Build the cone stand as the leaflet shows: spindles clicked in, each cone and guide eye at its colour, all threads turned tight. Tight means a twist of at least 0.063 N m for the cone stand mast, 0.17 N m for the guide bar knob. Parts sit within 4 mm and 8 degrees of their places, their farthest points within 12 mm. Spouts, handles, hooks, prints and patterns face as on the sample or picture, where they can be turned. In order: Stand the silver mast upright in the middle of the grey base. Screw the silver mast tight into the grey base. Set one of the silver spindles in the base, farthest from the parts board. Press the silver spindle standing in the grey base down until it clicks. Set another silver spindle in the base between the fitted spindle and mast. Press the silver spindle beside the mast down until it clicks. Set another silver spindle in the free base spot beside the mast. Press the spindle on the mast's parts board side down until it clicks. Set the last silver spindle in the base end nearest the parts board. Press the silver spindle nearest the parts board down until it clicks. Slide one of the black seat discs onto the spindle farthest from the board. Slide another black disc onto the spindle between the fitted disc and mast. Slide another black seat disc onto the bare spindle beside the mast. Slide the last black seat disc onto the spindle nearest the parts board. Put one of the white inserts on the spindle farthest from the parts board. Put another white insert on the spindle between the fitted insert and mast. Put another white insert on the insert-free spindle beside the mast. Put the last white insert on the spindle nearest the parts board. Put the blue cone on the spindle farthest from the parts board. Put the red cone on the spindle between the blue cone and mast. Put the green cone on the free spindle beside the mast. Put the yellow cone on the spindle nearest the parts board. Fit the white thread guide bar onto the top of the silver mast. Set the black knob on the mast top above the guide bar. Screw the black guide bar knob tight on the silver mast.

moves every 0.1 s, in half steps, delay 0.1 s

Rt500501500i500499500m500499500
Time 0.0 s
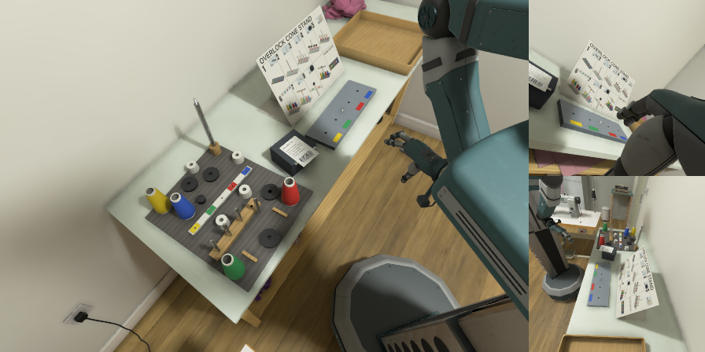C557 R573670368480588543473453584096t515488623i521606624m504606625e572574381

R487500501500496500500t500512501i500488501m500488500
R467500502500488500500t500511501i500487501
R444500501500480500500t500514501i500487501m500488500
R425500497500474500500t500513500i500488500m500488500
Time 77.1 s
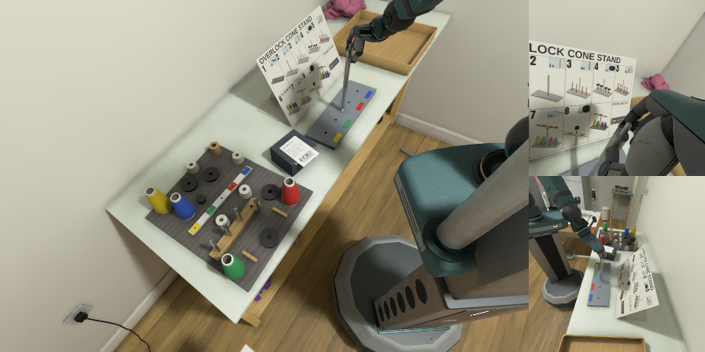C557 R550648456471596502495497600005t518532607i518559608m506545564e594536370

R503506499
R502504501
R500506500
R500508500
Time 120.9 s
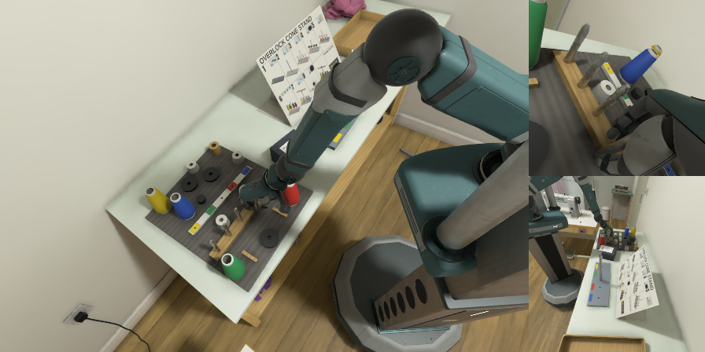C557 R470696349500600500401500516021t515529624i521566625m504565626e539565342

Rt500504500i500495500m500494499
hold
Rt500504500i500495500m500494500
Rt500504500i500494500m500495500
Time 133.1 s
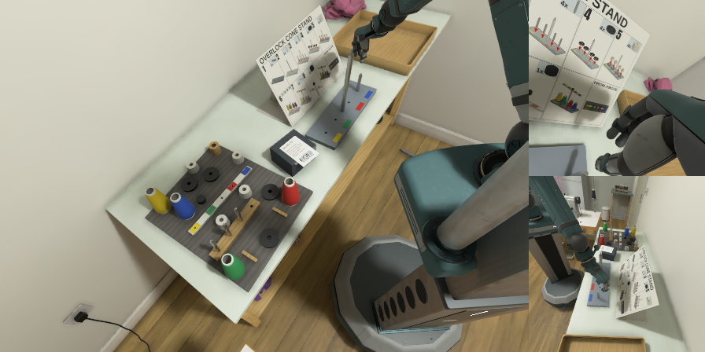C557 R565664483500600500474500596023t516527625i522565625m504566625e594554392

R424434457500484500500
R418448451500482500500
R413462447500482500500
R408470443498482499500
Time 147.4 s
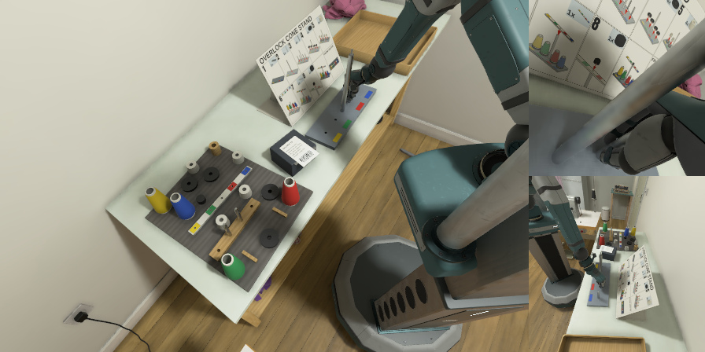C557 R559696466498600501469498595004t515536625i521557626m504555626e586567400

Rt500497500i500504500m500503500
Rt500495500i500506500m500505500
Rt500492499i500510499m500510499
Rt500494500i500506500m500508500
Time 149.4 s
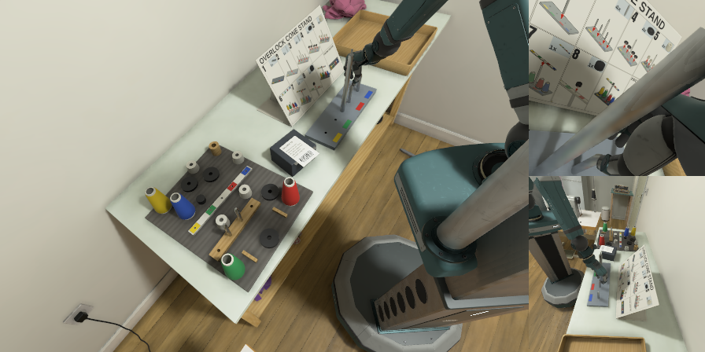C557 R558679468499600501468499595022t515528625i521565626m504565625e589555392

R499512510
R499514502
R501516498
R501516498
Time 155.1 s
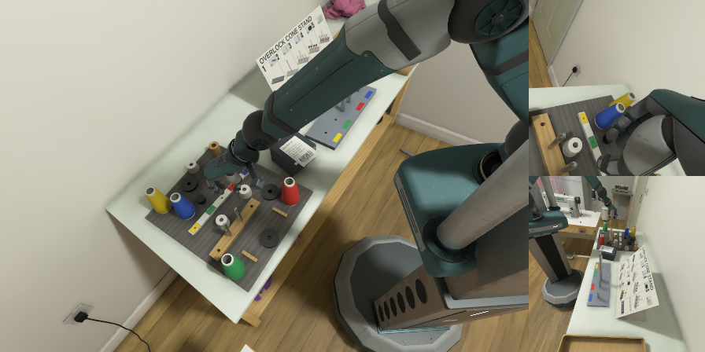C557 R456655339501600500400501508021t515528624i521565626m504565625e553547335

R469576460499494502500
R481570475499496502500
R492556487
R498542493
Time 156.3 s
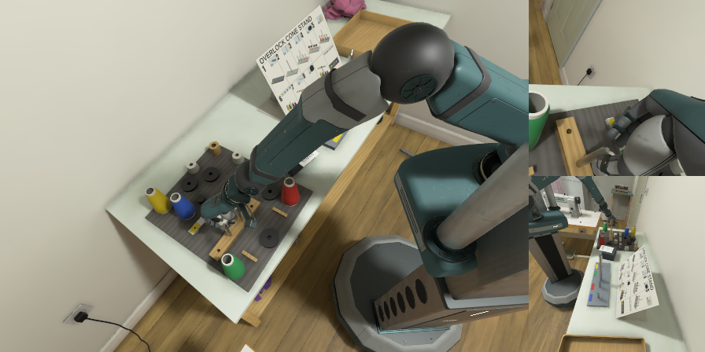C557 R449679330500600500400500502021t515528624i521565626m504565625e539564331

R500550500
R502550501500500500500
R500540500
R500530500
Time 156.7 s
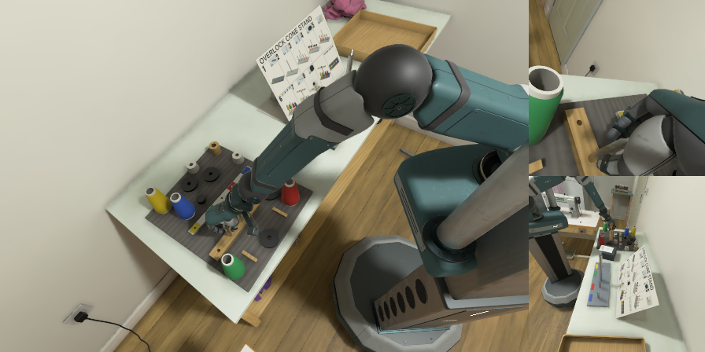C557 R449691329500600500400500502021t515528624i521565626m504565625e535571331

R500516500
R502506501
hold
Rt500505500i500494500m500495500
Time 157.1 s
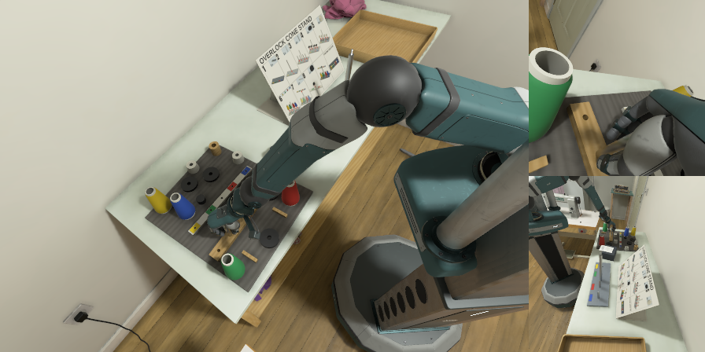C557 R449695329500600500400500502021t515528624i521565626m504565625e533574331

hold
Rt500505500i500493500m500495500
Rt500505500i500493500m500494500
Rt500504500i500493500m500495500
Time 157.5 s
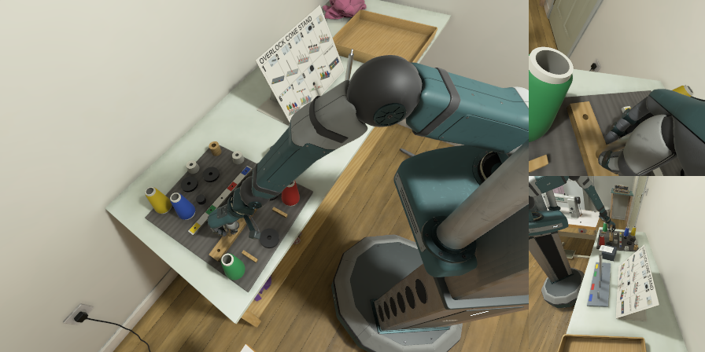C557 R449695329500600500400500502010t515533624i521558626m504560626e533574332

Rt500505500i500493499m500494500
Rt500499500i500498499m500494500
Rt500503499i499495498m500499499
Rt501508497i499494498m500499498
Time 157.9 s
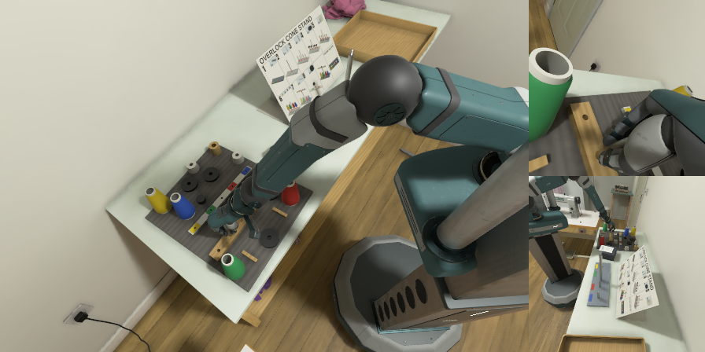C557 R449695329500600500400500502006t515533625i522554626m504554626e533574331

Rm500500499
Rt501507498i500496499
Ri500495498
hold
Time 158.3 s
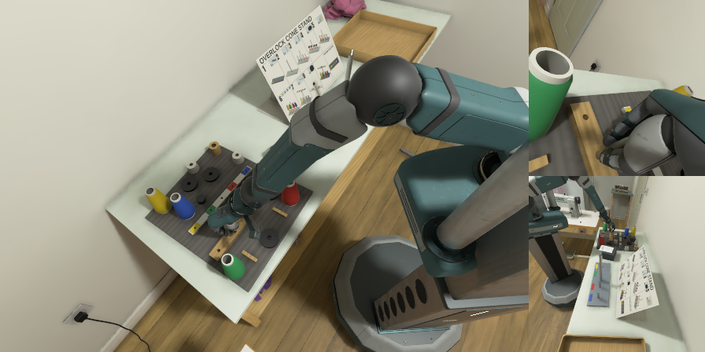C557 R449695329500600500400500502004t515535624i521554626m504556626e533574331

hold
R500478500m501498499
R501454503
R504430506
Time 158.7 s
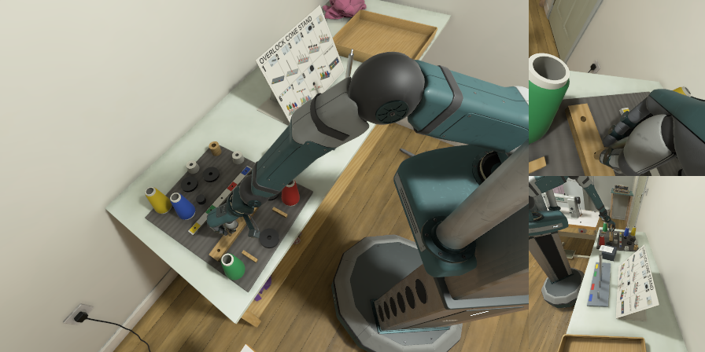C557 R449692329500600500400500502004t515535624i522553626m504556626e534573331

R509414510500502500500
R518406521500504500500t500507498m500497498
R528406535500506500500
R542416550500510500500t501508498i499495499
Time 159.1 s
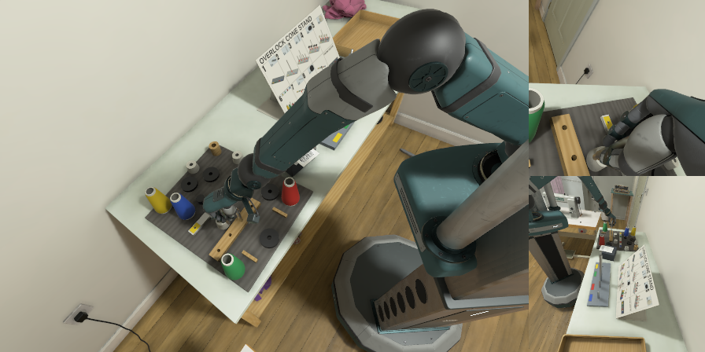C557 R452673333500600500400500504004t515535624i522553626m504556625e541560332

R553430562501512498500
R560446571501514498500
R564462579500516500500
R566476584500518500500
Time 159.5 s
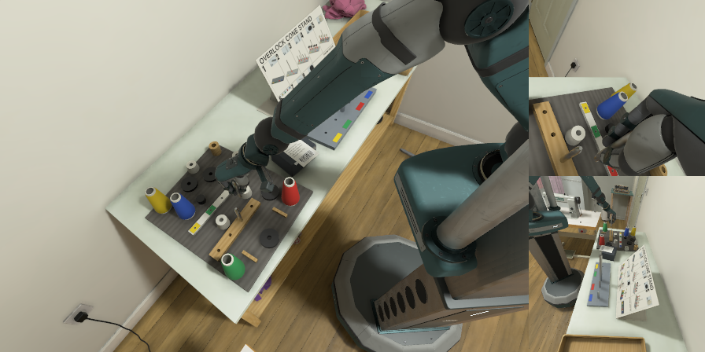C557 R463660346500600500401500513003t515536624i522553626m504556625e554547337

R569486587501520498500
R571494588501520498500
R571502588501520498500
R571508588501522498500
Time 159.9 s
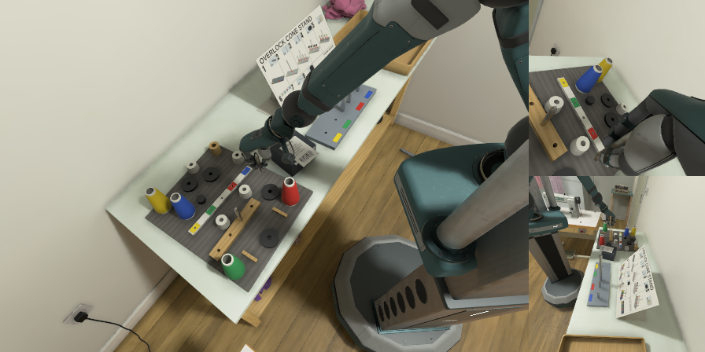C557 R478657364500600500404500528003t515536624i522553626m504556625e563540343

R571512590500522500500
R571514590501522498500
R571516590501522498500
R571520588500524500500
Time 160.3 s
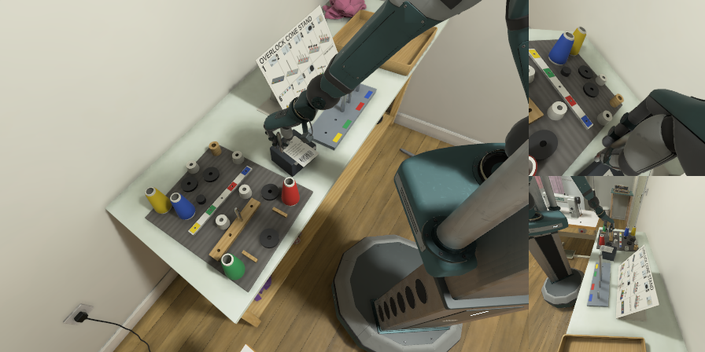C557 R493660382500600500410500543003t515536624i522553626m504556625e569538349

R571522588500524500500
R571522588501524498500
R571522588501524498500
R571520588502524501500
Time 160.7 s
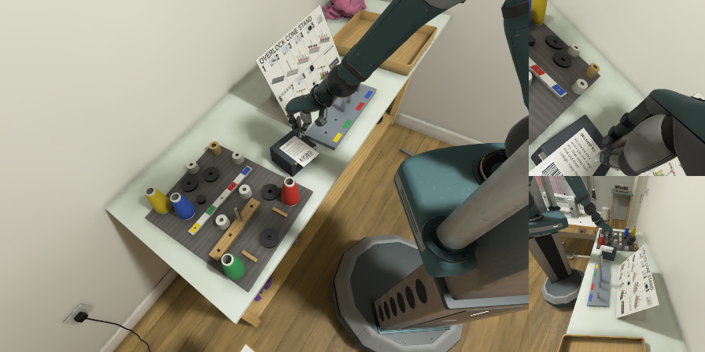C557 R506664398501600500418501557003t515536624i522553626m504556625e573538357

R571520588502524501500
R573520589500524500500
R573522589501524498500
R572526586500524500500
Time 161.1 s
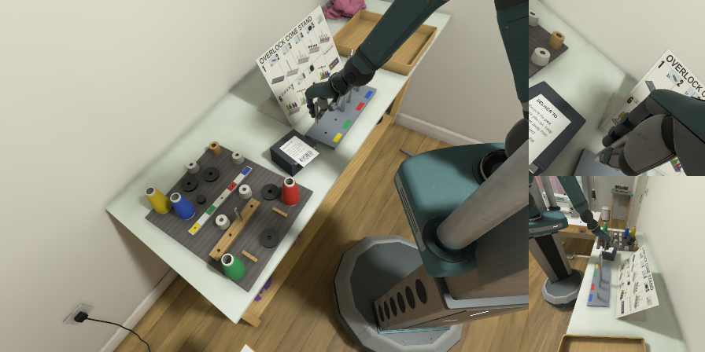C557 R523669419500600500432500573003t515536624i522553626m504556625e576540366

R571532583500524500500
R567540582502522501500
R561550574503518499500
R550560557501514498500
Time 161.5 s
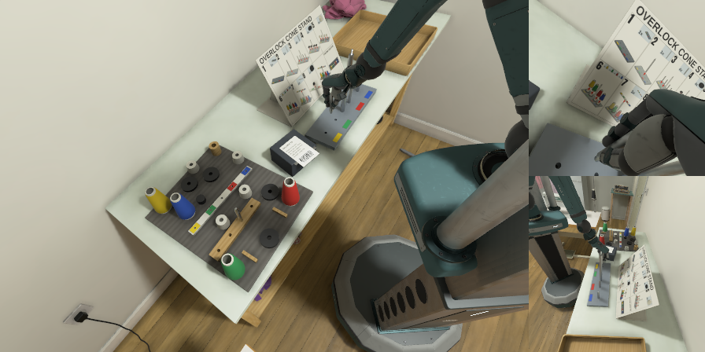C557 R537676436500600500445500584003t515536624i522553626m504556625e579546377

R535562540500510500500
R520554522
R509542510502502501500
R505524504
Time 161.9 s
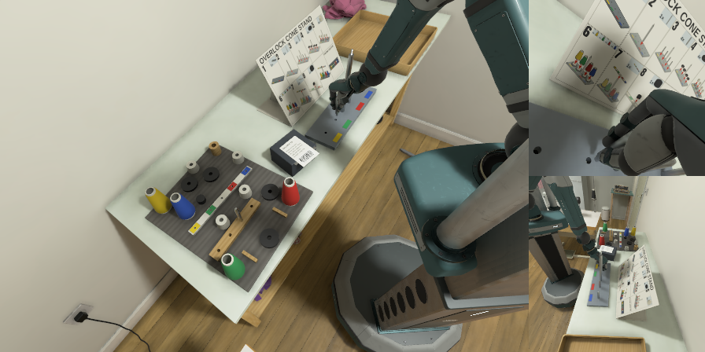C557 R543689443501600500450501587003t515536624i522553626m504556625e578555387

hold
hold
hold
R496504501
R494510500
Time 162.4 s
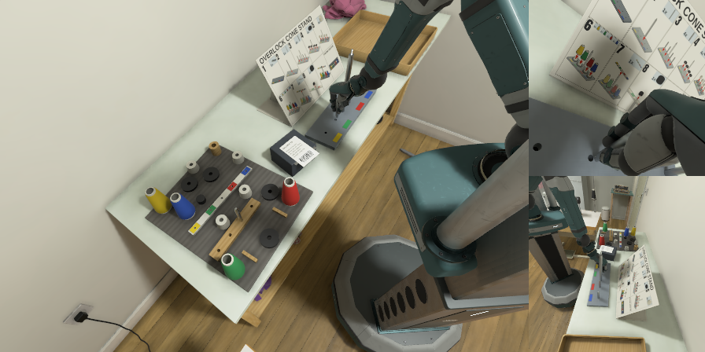C557 R543691443501600500451500587003t515536624i522553626m504556625e578558389

R494510500
R498508499
R500508500
R500510500
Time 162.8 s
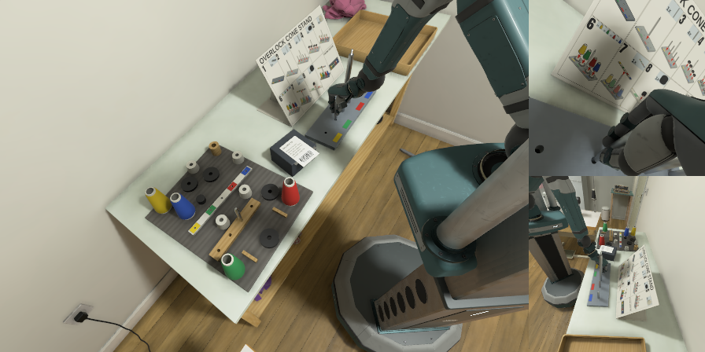C557 R542693443500600500450500587003t515536624i522553626m504556625e577559390

R500510500
R500508500
R500504500
hold
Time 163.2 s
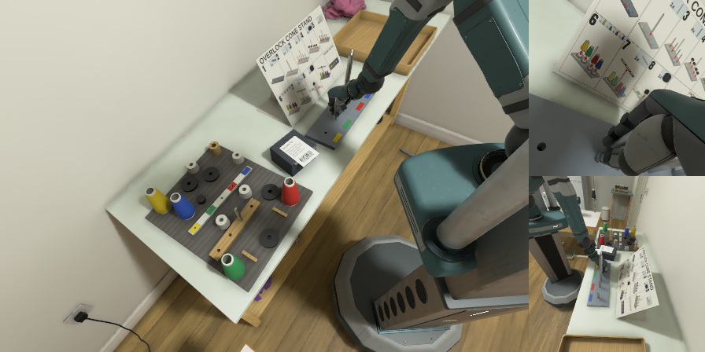C557 R542695443500600500450500587003t515536624i522553626m504556625e576561391

hold
R500500500499502502500
R502502501499504502500
R503502499499504502500
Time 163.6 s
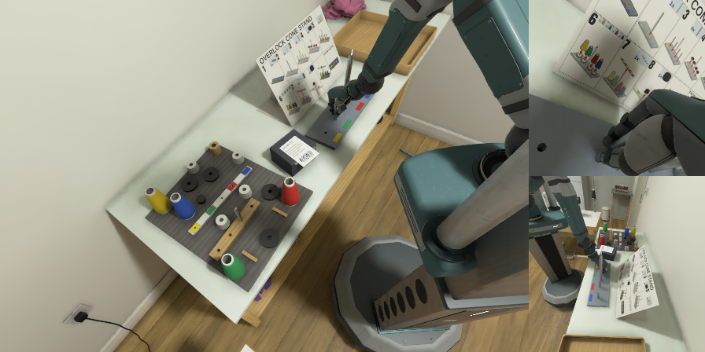C557 R542695443500600500451500587003t515536624i522553626m504556625e576561391

R502502501501506504500
R502502501501506504500
R504504501499506504500
R504502501499506504500
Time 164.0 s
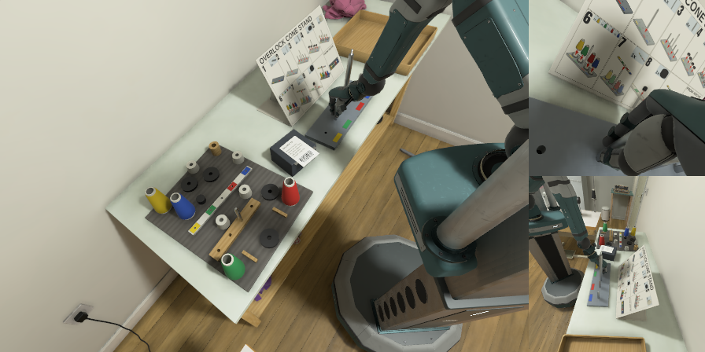C557 R542696443497600500455499589003t515536624i522553626m504556625e576562392

R502502501499506504500
R503502499501504504500
R502502501501504503500t502506498i499496498m500498499
R502502501499502502500t501502500i500499500m500499500
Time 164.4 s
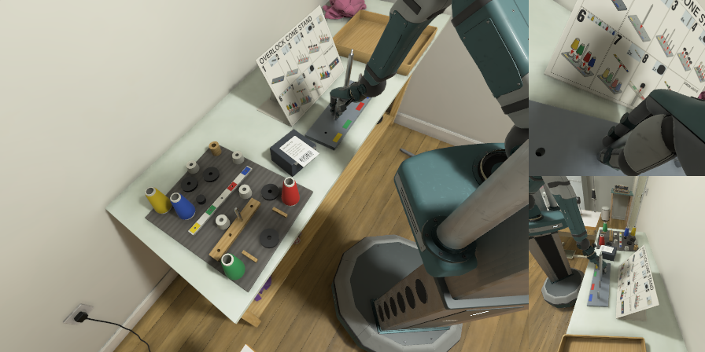C557 R543696443494600500458498591003t515536624i522553626m504556625e576562392

Rt500499500i500501500m500501500
Rt500497500i500503500m500503500
Rt500495500i500507501m500506500
R500500500t500491500i500516499m500510500
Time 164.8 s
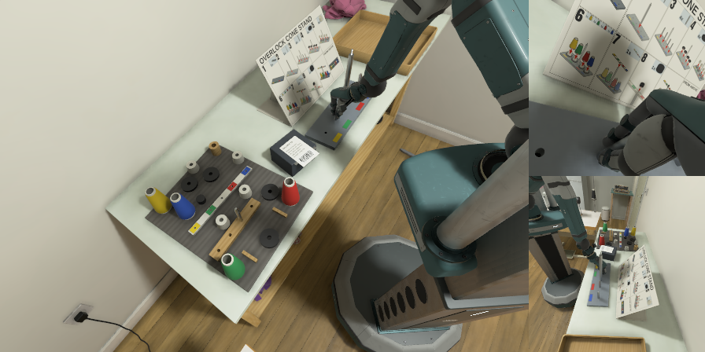C557 R543697444493600499459498591007t515533625i521553626m504558625e576562392

Rt500494500i500517498m500507500
Rt500498500i500509498
Ri500502499
Rt500502500i500498500
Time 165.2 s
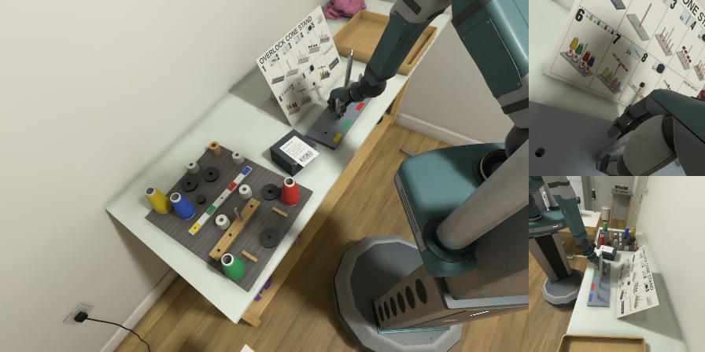C557 R543697444493600499459498591024t515527625i521568625m504565625e576562392

hold
hold
Ri500499500
hold
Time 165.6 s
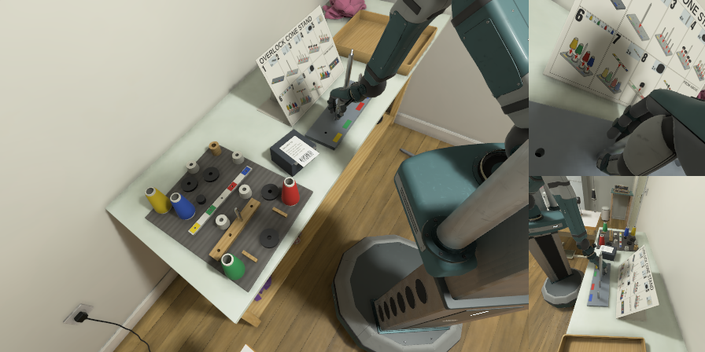C557 R543697444493600499459498591022t515529625i521566625m504565625e576562392

R500496500
R500480500
R501462498
R501444498
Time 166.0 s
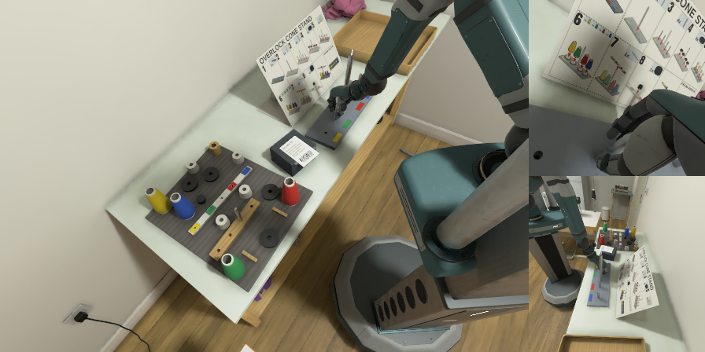C557 R543694444493600499459498591021t515529625i521565625m504565625e577561391

R500434500
R499440502
R499454504501498498500
R496474511500494494500
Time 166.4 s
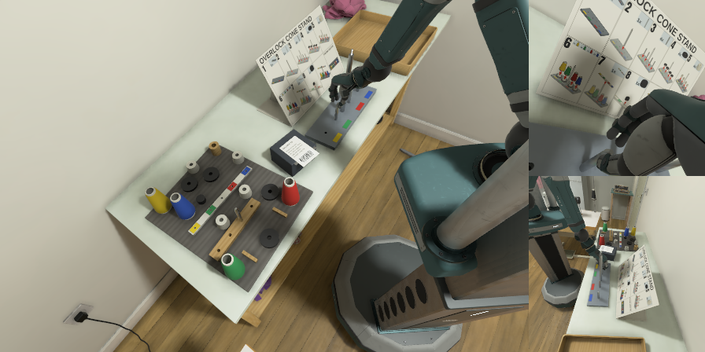C557 R543681444493600500459498591021t515529625i521565625m504566625e580552385

R494488519501490492500
R491498520501490492500
R492506516500492494500
R497510509501494496500
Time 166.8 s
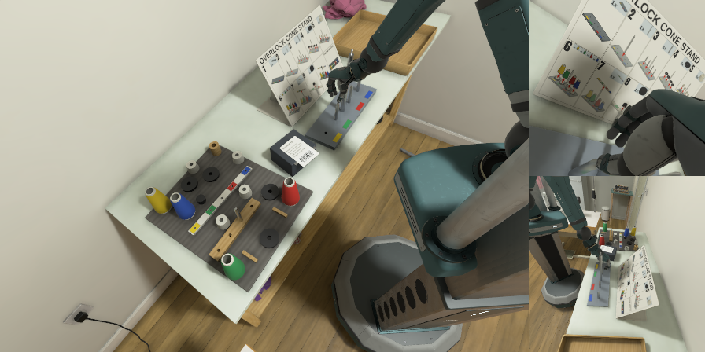C557 R542679447499600500453500588021t515529625i521565625m504566625e581550384

R499514504
R500516500500500500500
R501516498
R503522497
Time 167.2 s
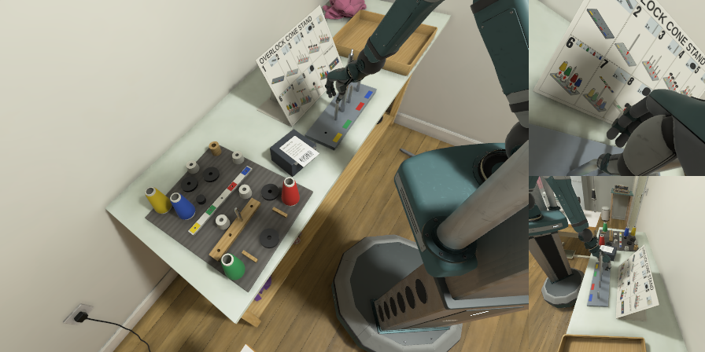C557 R541681448500600500451500587020t515530624i521565625m504566625e580552385

R503528497
R503534499t501499500
R503542499
R503548499
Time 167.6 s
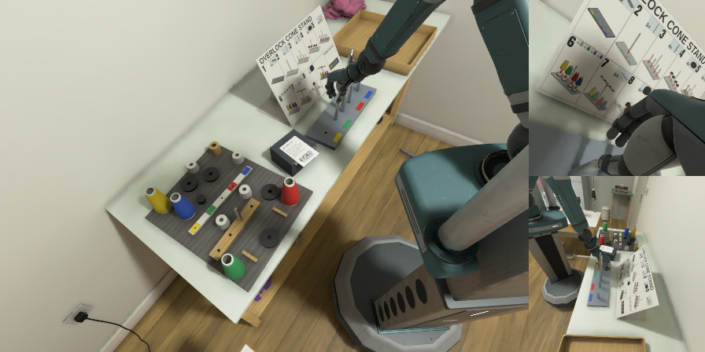C557 R541681448500600500451500587021t514529624i521565625m504566625e580553386

R503554499
R502554501t501498502
R502554501
R496506507498500499500t502494503i500503500m500503500
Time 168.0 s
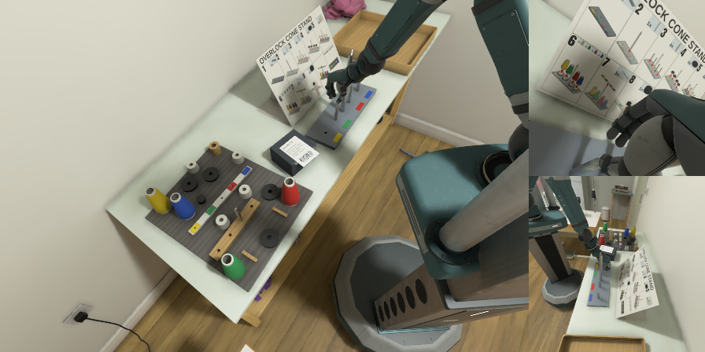C557 R541682448501600499451501587020t514530622i521565625m504566625e580554386

Rt502493503
R498508506t502493502m500502500
Rt501499501
hold
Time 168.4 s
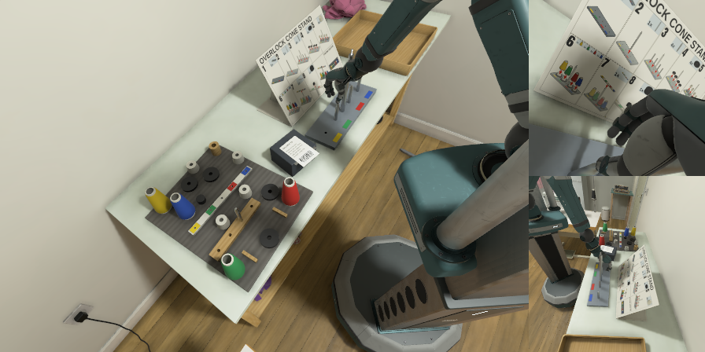C557 R541681449501600498451503587026t515526625i521568625m504568625e580553386

R503508499502500501500t500497501
R503506499
R503504499t500497500
R501502498t500496500
Rt500499500m500499500
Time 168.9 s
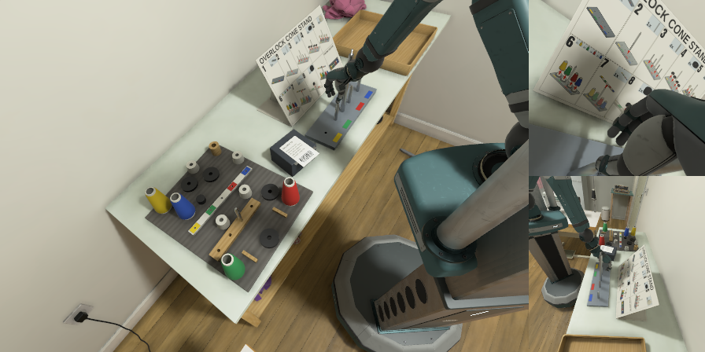C557 R541681449501600498451502587026t516527625i521568625m504568625e580553386

R503496499t500503499i500499500
R503486499502500501500t500508498i500497499m500498499
R503486499t500508498i500496499
R503498497504500501500
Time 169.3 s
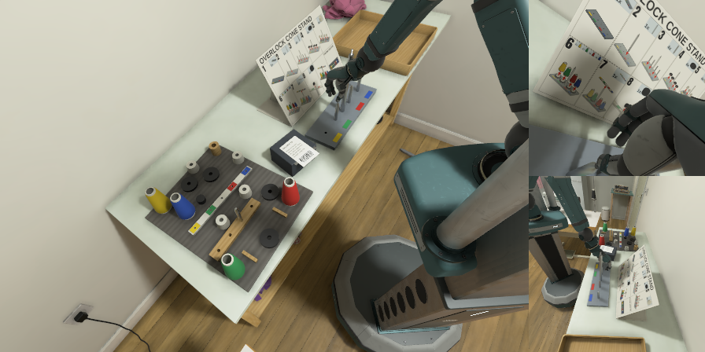C557 R541679448501600499451501587020t516531623i521566625m504567625e580552385

R505510498t500497501i500501501m500500501
R503514499t500500501i499500500m500499500
R501514498t500501500i500499500
R501514496t499500500i500499500
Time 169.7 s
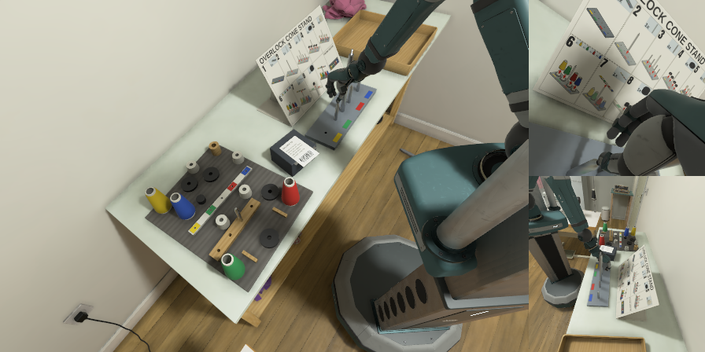C557 R542681448500600501451500587019t516532624i521565625m504566625e580552385

R503520497t500496501i500500501m500499501
R503526499t500494502m500500501
R501534498t500493502
R501540498t500492502
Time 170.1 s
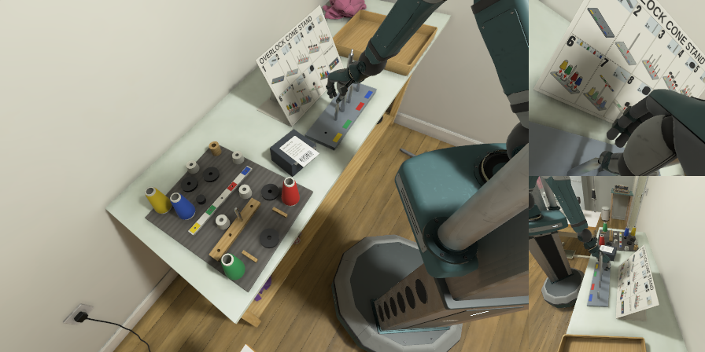C557 R542681448500600501451499587017t515533623i521565626m504565625e580553386

R503548499
R504554499t501491503
R505556498t501491503
R496506507t501488504i500502500m500501500
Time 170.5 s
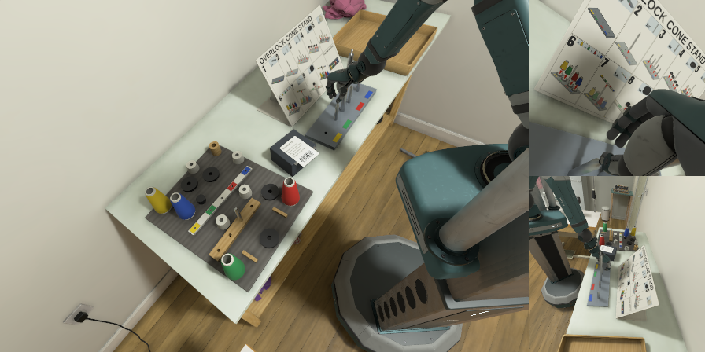C557 R542681448500600501451500587017t514533622i521565626m504565625e580553386

Rt501487504
Rt502487503
R506510496502500501500t502494501
hold
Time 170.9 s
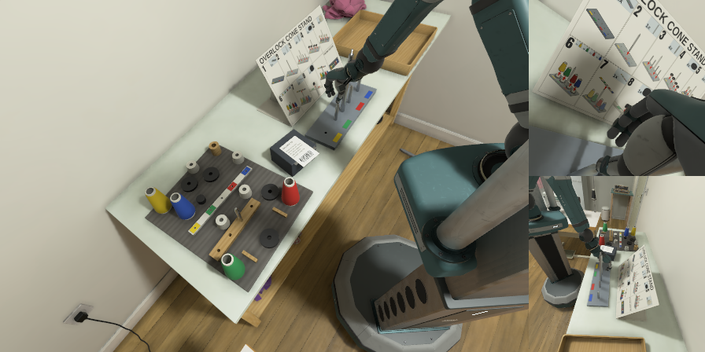C557 R541681449500600500451500587025t515526625i521567626m504566625e580553386

hold
R503508497t501494501
R503506497
R503506499t501494501
R503504499t501496500i500498500m500499500
R503498497t501497500
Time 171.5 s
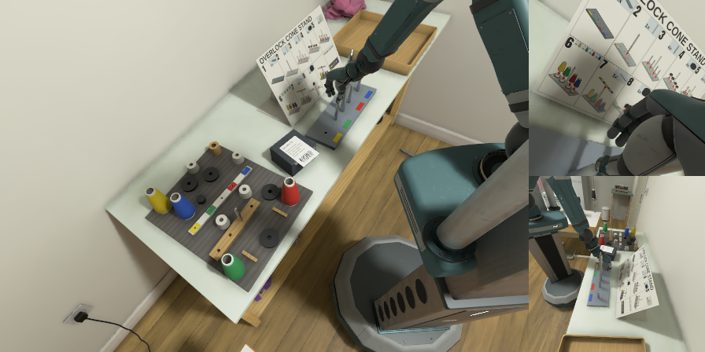C557 R541681449500600500451500587026t515526625i521567626m504566625e580553386

R504490495
R502490494t500502500
R504502495t499505499
R503512497t499505499
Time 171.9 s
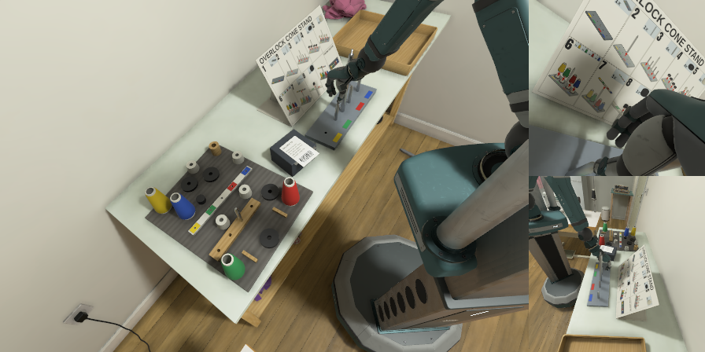C557 R541680448500600500451500587027t516523625i521565626m504565625e581552385

R501516498
R501516498
R501518496t500501500
R503524497t500501500
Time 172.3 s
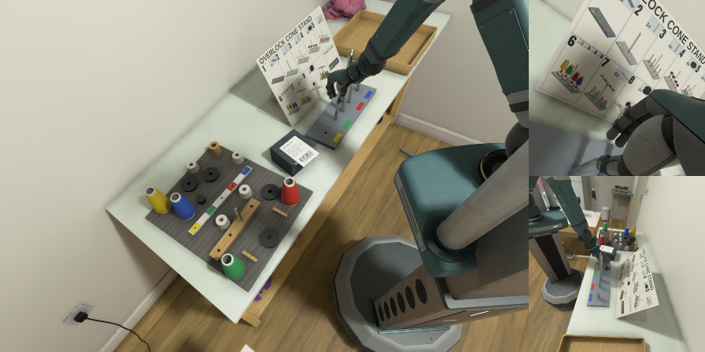C557 R542682447500600500451500587022t515528624i521565626m504565625e580553386

R503532499
R500538500
R500546500
R500552500t501498502
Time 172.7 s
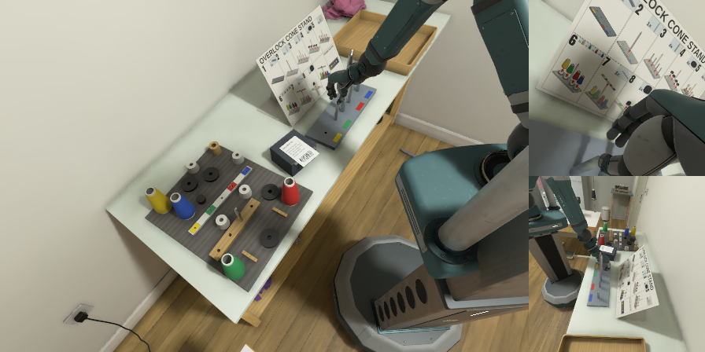C557 R542682447500600500451500587020t515530623i521565626m504565625e580553386

R500558500
R499562502
R495506509498500499500t501495504i500503500m500502500
Rt501494504
